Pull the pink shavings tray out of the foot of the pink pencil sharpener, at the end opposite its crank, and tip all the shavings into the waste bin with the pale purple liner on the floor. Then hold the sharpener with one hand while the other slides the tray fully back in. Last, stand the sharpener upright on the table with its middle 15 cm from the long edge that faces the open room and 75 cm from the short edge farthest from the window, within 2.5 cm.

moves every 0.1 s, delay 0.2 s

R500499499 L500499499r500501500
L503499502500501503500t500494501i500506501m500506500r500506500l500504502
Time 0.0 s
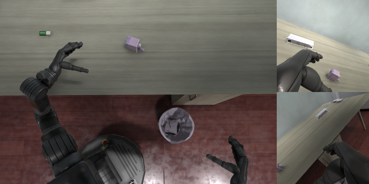C578 R576688240445550567582517554096t515488623i521606624m504606625r487607622l472604602e563716141 L440689328585547525526505404096t515512623i521394624m504394625r487393622l472396602e385741269

L508499506500502508500i500507501m500501500
L518499514500503515500t500488503i500506502m500505500r500506500l500505503
L528500522501504522500t500497500i500502500r500502500l500498499
L534501528501505526500t500497500i500503500m500505500r500504500l501500500
L538501530501506528500t500500499i500500499m500505500l500502501
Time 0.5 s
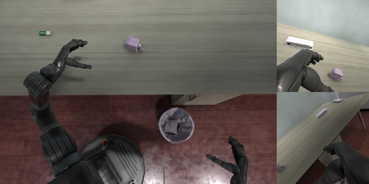C578 R576688240445550567582517554096t515488623i521606624m504606625r487607622l472604602e563716141 L446690334575562522521509403087t515502625i521401626m504399625r488400622l472400605e380731279

L539501530501506528500i500496498l500501501
L539501530501506529500l500501501
L540502529501506529500i500495498l500502501
L539504525501505528500t500499500i500494498
L540507522501506528500t500487501i500498499m500504500
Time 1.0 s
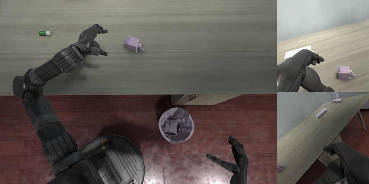C578 R576688240445550567582517554096t515488623i521606624m504606625r487607622l472604602e563716141 L465693350536592516502516401083t515502625i521405627m504404625r488403622l472401605e381694303

L540510519501506528500t500501500i500494498m500501500
L539513516501506528500i500496498m500499500e555432516
L539516512501506528500t500507499e565447512
L540520507500506528500
L539521503501506528500
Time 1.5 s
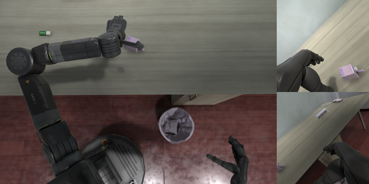C578 R576688240445550567582517554096t515488623i521606624m504606625r487607622l472604602e563716141 L483700360488598515484513402082t515502625i520405627m504404625r488403622l472403606e406657313

L537524500501506527500
L537527497501506527500t500495501i501494499m500501500
L533527494501506523500t500484501i500499500m500504500
L527523493501504517500t501476500i500505501m500507500
L516514494500502510500t500506499i500497499m500499500
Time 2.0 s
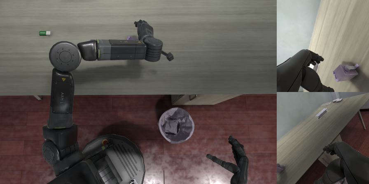C578 R576688240445550567582517554096t515488623i521606624m504606625r487607622l472604602e563716141 L501713360446582519470503405078t515497625i521402627m504405625r488403622l472403606e445649312

L506505497i500497498m500496500
Li500498498
Li500502499
hold
hold
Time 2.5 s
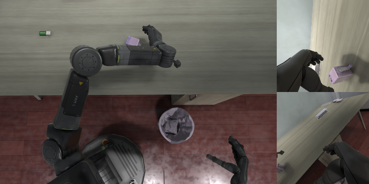C578 R576688240445550567582517554096t515488623i521606624m504606625r487607622l472604602e563716141 L505717359439577520468500405083t515502624i521403625m504404625r488403622l472403606e453651311

L500498499
L499497498
hold
hold
hold
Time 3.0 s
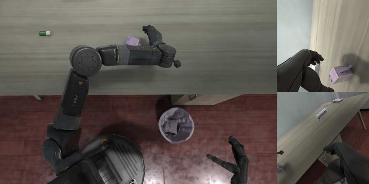C578 R576688240445550567582517554096t515488623i521606624m504606625r487607622l472604602e563716141 L505717359439577520468500405083t515502624i521404625m504404625r488403622l472403606e453651311

L498504501t500496500i500504500m500503500r500504500l500502501
L497511504t500494500i500505500m500505500r500505500l500503501
L494521508500501500500i500505500m500505500r500505500l500504502
L492529510t500497500i500502500m500501500r500504500l500504502
L489532510t500487500i500507500m500503500
L488531509t500496500i500502500m500501500
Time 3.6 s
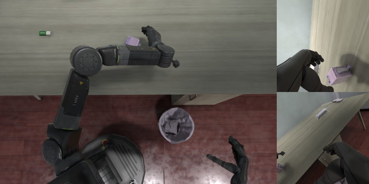C578 R576688240445550567582517554096t515488623i521606624m504606625r487607622l472604602e563716141 L503723361439577521468500405073t515497624i521409625m504409625r488408621l472406607e453654312

L486530507t500502500m500502500
L485528505t499500500i500503500m500503500r500503500l500502500
L486525504t500498500m500505500r500505500l500504500
L487522503m500505500r500505500l500503500
L490514502t500497500i500502500m500501500l500500499
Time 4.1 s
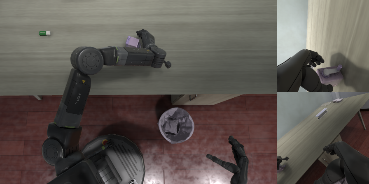C578 R576688240445550567582517554096t515488623i521606624m504606625r487607622l472604602e563716141 L497740366439577521467500405064t515492624i521414625m504412625r488412621l473412610e451661315

L493507501t500489500i500506500m500502500l499498499
L497502500t500498500i500502500m500501500l499497498
Lt500503500i500499500l499496498
Ll499496498
Ll499496498
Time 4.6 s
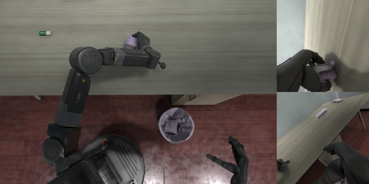C578 R576688240445550567582517554096t515488623i521606624m504606625r487607622l472604602e563716141 L493746367439577521467500405053t515485625i520419625m504416625r488416621l473418611e450664315

Ll499497498
Lt500497500i500503500m500503500r500503500l499495498
Lt500495500i500505500m500505500r500505500l499497498
Lm500505500r500505500l499497498
Lt500496500i500505500m500505500r500505500l499497498
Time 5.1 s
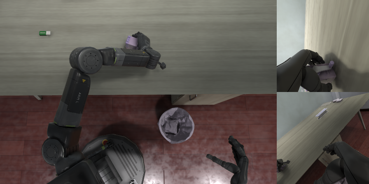C578 R576688240445550567582517554096t515488623i521606624m504606625r487607622l472604602e563716141 L493746367439577521467500405053t515487625i521420625m504419625r488418622l473417611e450664315

Lt500496500i500505500m500505500r500505500l499497498
Lt500496500i500505500m500505500r500505500l499497498
Lt500501500i501505500m500505500r500505500l499492498
Lt500500499i501500500m500501500r500505500
Lt501487498i500505499m500502499
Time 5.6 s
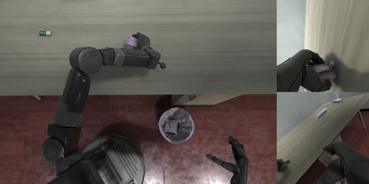C578 R576688240445550567582517554096t515488623i521606624m504606625r487607622l472604602e563716141 L493746367439577521467500405044t515484625i521426626m504426626r488426622l473416611e450664315

Lt502472494i499510498m500505498r500502500l500499500
L499498499t502466491i499517496m500508497r500505499
L499496499m500509497r500506498
L499494499t502468491i500519495m500510497
L500489499t501468491
